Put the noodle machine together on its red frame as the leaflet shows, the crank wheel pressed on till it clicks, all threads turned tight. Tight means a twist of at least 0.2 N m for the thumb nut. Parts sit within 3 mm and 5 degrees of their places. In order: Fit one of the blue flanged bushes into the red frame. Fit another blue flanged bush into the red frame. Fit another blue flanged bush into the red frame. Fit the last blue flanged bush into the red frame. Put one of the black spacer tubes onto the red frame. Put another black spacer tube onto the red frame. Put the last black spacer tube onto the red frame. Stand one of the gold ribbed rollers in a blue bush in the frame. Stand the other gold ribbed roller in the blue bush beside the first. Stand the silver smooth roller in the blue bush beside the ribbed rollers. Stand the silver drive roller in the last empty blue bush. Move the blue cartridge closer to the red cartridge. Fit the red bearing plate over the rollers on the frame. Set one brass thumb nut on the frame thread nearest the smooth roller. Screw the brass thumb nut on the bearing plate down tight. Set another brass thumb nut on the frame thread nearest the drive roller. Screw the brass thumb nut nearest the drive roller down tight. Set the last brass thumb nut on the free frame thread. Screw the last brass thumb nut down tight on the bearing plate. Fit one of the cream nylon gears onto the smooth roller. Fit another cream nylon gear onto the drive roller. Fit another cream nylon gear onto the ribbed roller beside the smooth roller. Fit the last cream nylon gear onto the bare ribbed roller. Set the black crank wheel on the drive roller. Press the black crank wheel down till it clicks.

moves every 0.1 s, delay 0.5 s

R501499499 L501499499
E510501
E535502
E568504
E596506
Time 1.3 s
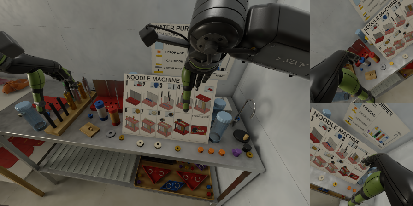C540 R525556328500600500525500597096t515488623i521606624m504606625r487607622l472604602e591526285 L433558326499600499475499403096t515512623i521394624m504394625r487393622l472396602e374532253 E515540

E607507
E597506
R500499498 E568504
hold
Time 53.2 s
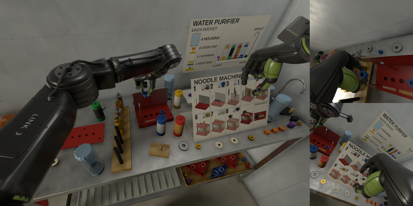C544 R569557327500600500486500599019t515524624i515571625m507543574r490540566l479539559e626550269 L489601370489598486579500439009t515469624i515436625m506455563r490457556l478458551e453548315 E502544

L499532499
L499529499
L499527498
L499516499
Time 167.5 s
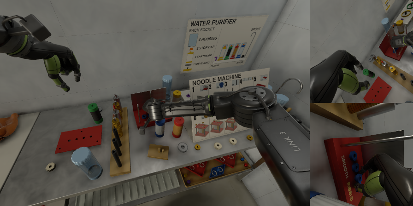C544 R503635374540582541428500569013t514526625i516563625m506545563r490543556l478542550e565562312 L440557332500600500480500402019t515477625i515430625m506457575r490460566l478461559e377530263 E502543

R502499499m500501503r500500502l500500502
R502488499t501504500i500498500m500501502r500499503l500500503e500489501
R501474499t502513498i502488498m500500499r500499500l501500501
R501465499t501519495i502480495m500500497r500500497l501501498
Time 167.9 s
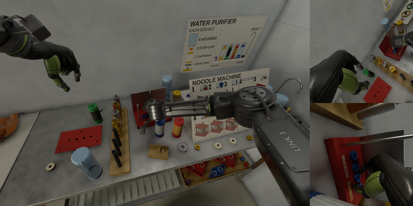C544 R503635374540582541428500570019t514522624i515569625m506543567r490541560l478540554e565562312 L440557332500600500480500402019t515477625i515430625m506457575r490460566l478461559e377530263 E502543

R501463498t500497500i500501500m500500501r500500501l500500501
R501462499t499490502i499508502
R501462499r500500502e504476498
R501463499r500500501e501475498
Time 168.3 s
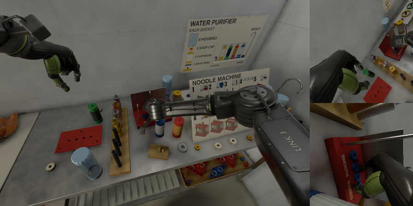C544 R503634374540582541428500569022t515522624i515574626m506543573r490541564l478539558e566560312 L440557332500600500480500402019t515477625i515430625m506457575r490460566l478461559e377530263 E502543

R501463499e502477497
R500463498e501480497
R499465495e502481496
R493479486e497488498
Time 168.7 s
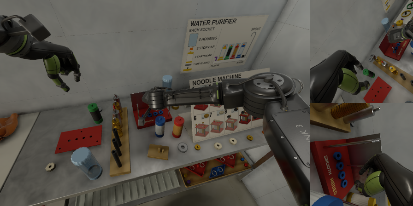C544 R503619374540582541428500569013t516528623i516567625m507543573r490540565l478539559e568551311 L440557331500600500480500402019t515477625i515430625m506457575r490460566l478461559e377530263 E502543

R488494479e493495500
R491501484
R497500494
hold
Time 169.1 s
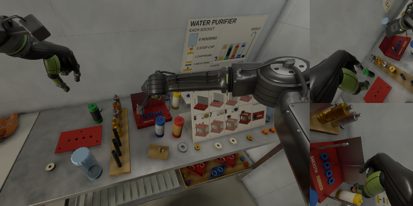C544 R503603374540582541428500570018t515524624i515570625m507543574r490540566l478539559e570541310 L440557331500600500480500402019t515477625i515430625m506457575r490460566l478461559e377530263 E502544

hold
hold
Rt500496501i500506501m499500504
Rt500485502i500517502m499502520
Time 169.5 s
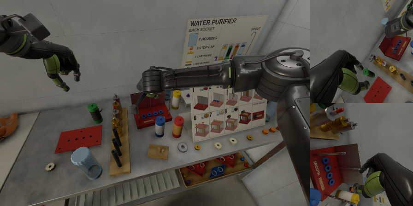C544 R499598368540582541428500569019t515524624i515570625m507543574r490540566l478539559e568537310 L440557332500600500480500402019t515477625i515430625m506457575r490460566l478461559e377530263 E502543

Rt500475501i506528501m497529544
Rt500473498i507526498m498552544
Rt500480497i506517497m501552527
Rt500488498i504508498m503536507
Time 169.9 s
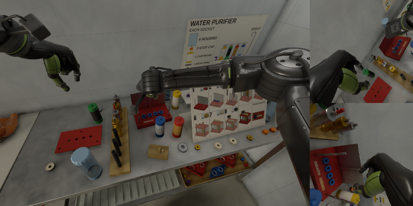C544 R499598367540582541428500570019t515524624i515570625m507543574r490540566l478539559e568537310 L440557332500600500480500402019t515477625i515430625m506457575r490460566l478461559e377530263 E502543

Rt500494499m502517500
hold
R501496499t500506501i500493501m500494499
R500482497498496502500t500512501i500486501m500489500
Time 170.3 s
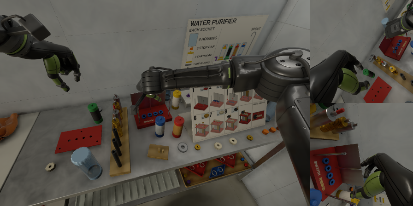C544 R499598368540582541428500570069t515500626i520598627m504569619r490540566l478539559e568537310 L440557332500600500480500402019t515477625i515430625m506457575r490460566l478461559e377530263 E502543

R497468492495491503500t500515501i500487500m500488500
R490465480492488504500t500512500i500489500m500488500
R483473468491487504500t500512500i500488500m500488500
R477488460491487504500t500513500i500488500m500488500e501493498
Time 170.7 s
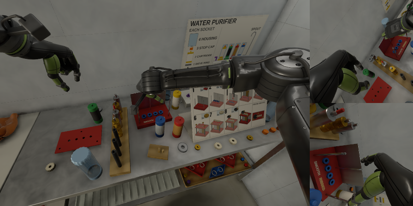C544 R499598368540582541428500570096t515488623i524606624m506605626r490540566l478539559e568537310 L440557332500600500480500402019t515477625i515430625m506457575r490460566l478461559e377530263 E502543

R474500458491487505500t500513500i500489500m500488500e498499500
R474508457490487505500t500510500i500488500m500488500e496505502
R475510457490487505500t500509500i500495500m500489500
R475510457490487504500t500502500i500494500m500495500
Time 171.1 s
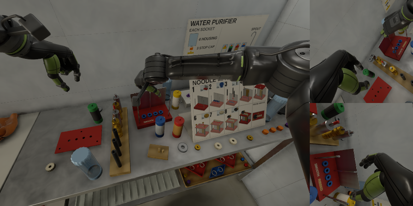C544 R497588364533586539421502561072t515504624i524590625m506591625r490540566l478539559e572532308 L440557331500600500480500402019t515477625i515430625m506457575r490460566l478461559e377530263 E502543

R474510457490487505500t500503500i500497500m500497500
R474511457491487505500i500498500
R475512459491487505500t501509498i500496499m500495498r500500498l501500499e487513505
R482518469492488504500t500504499i500498499m500498499r499500500l501500500
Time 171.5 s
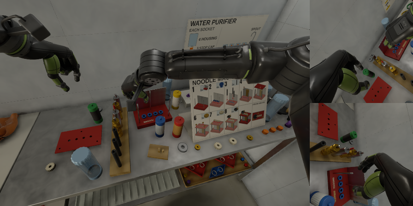C544 R485587346520593532410504544042t515518624i524574626m506576625r490540566l478539559e572531308 L440557332500600500480500402019t515477625i515430625m506457575r490460566l478461559e377530263 E502543

R490522481493491503500t500500501i500501500m500501500r500500501
R496516491496495502500t500497501i500502501r500500501
R500505497
hold
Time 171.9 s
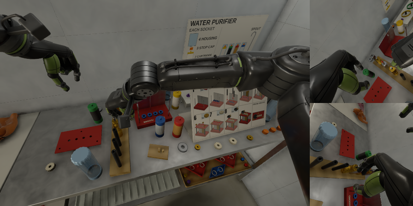C544 R473592328508597521403502525032t515523625i524569626m506569625r490540566l478539559e568537310 L440557332500600500480500402019t515477625i515430625m506457575r490460566l478461559e377530263 E502543

R501499499500500500500
hold
hold
R499508497
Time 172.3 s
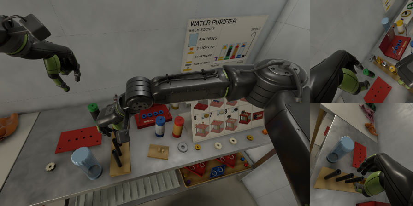C544 R467600318502599512401500512029t515525625i524569625m506569625r490540566l479539559e566544311 L440557332500600500480500402019t515477625i515430625m506457575r490460566l478461559e377530263 E502543

R497517495
R497520495
R498518497
R500517498
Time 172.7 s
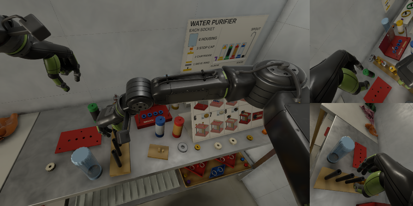C544 R467601318501599512401500512029t515525624i524569626m506569625r490540566l479539559e566544311 L440557332500600500480500402019t515477625i515430625m506457575r490460566l478461559e377530263 E502543

R501514499
R501509499
hold
hold
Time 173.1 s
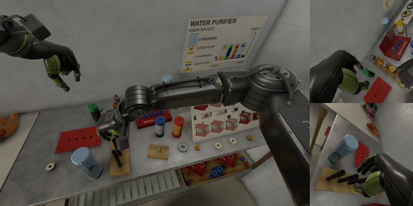C544 R466606317502599512401500512029t515525624i524569626m506569625r490540566l479539559e564547312 L440557332500600500480500402019t515477625i515430625m506457575r490460566l478461559e377530263 E502543

hold
Rt500505500i500494500m500496501
R500498499
Rt500505500i500493500m500495500
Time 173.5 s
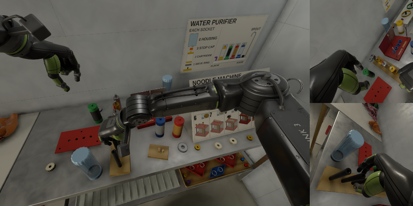C544 R465613317502599512401500512029t515525624i524569626m506569625r490540566l479539559e564551312 L440557332500600500480500402019t515477625i515430625m506457575r490460566l478461559e377530263 E502543

Rt500504500i500493500m500494500
Rt500504500i500493500m500494500
Rt500504500m500494500
Rt500504500i500498499m500495499
Rt500504499i499496499m500498499
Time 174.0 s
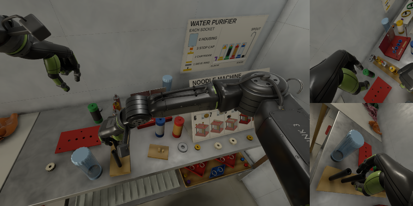C544 R465613317501599512401500512021t515529624i524564626m506566626r490540566l479539559e563551312 L440557332500600500480500402019t515477625i515430625m506457575r490460566l478461559e377530263 E502543

Rt501507497i499494498m500498498r500500497l500500498
hold
Rt501508498i499494498m500498499r500500497l501500497
Rt501509497i498493497m500498499r500500497
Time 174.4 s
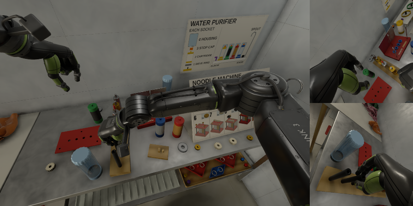C544 R465613317501599512401500512011t515532625i524558626m506558626r490540566l479539559e563551312 L440557332500600500480500402019t515477625i515430625m506457575r490460566l478461559e377530263 E502543

R501497499t502510497m500497499r500500497l501500498
R501485499t502511497i498492498m500496499r500500497l500500498
R502472499r500500497l500500498e501483499
R502464499l500500498e502477498
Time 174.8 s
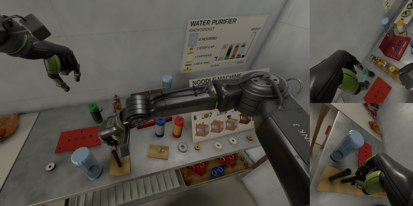C544 R465613317502599512401500512008t515534624i524557626m506557624r490540564l479539557e563551312 L440557332500600500480500402019t515477625i515430625m506457575r490460566l478461559e377530263 E502543

R502460501i498492497r500501497l500501498e502477497
R505457508e506479496
R509456518e508482496
R514462528r499501499l500501499
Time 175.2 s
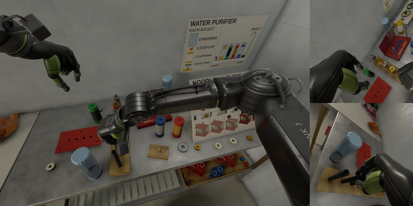C544 R465609317501599512401500512007t515534624i524557626m506556625r490540560l479540555e563550312 L440557332500600500480500402019t515477625i515430625m506457575r490460566l478461559e377530263 E502544

R517469534
R519474539
R519476541t503511497r500502499
R519478541
